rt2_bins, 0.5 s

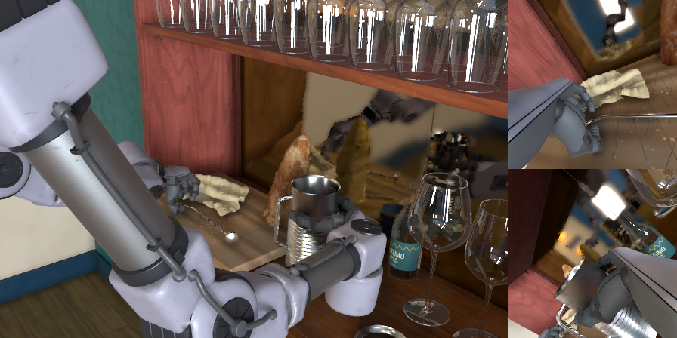R 634 -146 1049, 28 96 0, 96 -28 1, 81, tips 15 0 125, 25 97 127, 5 96 126, -15 95 122, -38 93 108. L 691 228 926, 29 -4 -95, -93 -23 -28, 12, tips 15 -27 108, 22 -64 110, 5 -43 74, -11 -40 66, -27 -38 59. Base. Camera -154 -600 1486, 74 56 -37, 60 -80 0

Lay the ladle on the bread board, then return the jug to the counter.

0 128 128 117 129 129 128 79 128 128 128 128 128 128 128 128 128 128 128 128 128 128 128 128 128 135 127 124 130 200 128 134 130 129 124 128 128 128 128 128 128 128 128 128 128 128 128 128
